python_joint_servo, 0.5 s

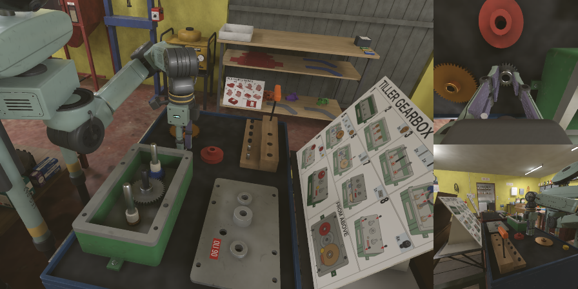R joints -65 107 58 129 56 102 121, 526 -28 30, 0 0 -100, -24 -97 0, 26. Torso joints 600. Base. Camera 558 -651 480, 9 81 -58, 100 -7 6
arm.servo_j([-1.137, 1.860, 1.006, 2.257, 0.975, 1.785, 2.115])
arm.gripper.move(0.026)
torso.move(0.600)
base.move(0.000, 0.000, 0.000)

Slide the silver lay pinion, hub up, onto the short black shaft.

arm.servo_j([-1.065, 2.000, 0.892, 2.121, 0.823, 1.841, 2.070])
arm.gripper.move(0.000)
